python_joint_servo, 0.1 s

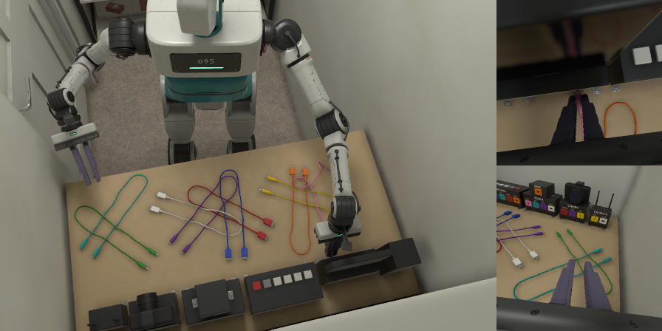R joints -26 31 42 136 70 -66 -21, 418 -364 948, 82 29 -50, 34 -94 0, 18. L joints 60 29 -29 58 38 -92 15, 658 379 870, 28 4 -96, 17 -99 0, 11. Torso joints 341. Base. Camera 906 24 2255, -37 7 -93, 5 100 5
right.servo_j([-0.457, 0.538, 0.740, 2.366, 1.227, -1.152, -0.358])
right.gripper.move(0.018)
left.servo_j([1.043, 0.514, -0.515, 1.011, 0.662, -1.602, 0.262])
left.gripper.move(0.011)
torso.move(0.341)
base.move(0.000, 0.000, 0.000)

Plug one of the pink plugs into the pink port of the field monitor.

right.servo_j([-0.454, 0.541, 0.735, 2.364, 1.224, -1.152, -0.356])
left.servo_j([1.075, 0.492, -0.522, 0.941, 0.652, -1.569, 0.238])
left.gripper.move(0.000)
